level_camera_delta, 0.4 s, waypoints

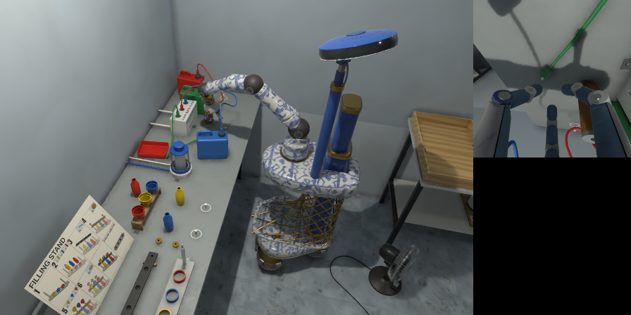R -77 1318 1771, 26 94 24, -64 -2 77, 37, tips 0 -26 147, 23 13 147, -23 13 147. Base. Camera 1415, 2 68 74, 100 -3 0

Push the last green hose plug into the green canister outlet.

R518538507500500500500t500500500i500500500m500500500 B500500500
